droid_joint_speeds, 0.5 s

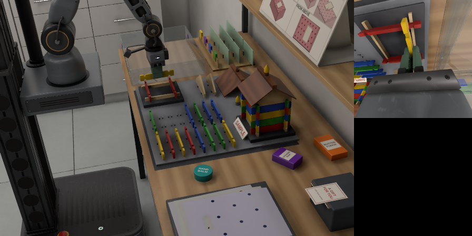R joints 3 21 133 0 26 -6, 387 -18 80, 0 0 -100, -5 100 0, 5. Torso joints 471. Base. Camera 224 -1614 890, 12 84 -53, 98 -18 -7

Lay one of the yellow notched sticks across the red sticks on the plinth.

[-0.04, 0.03, 0.00, -0.03, -0.04, 0.11, 1.00, 0.000, 0.000, 0.000, 0.000]
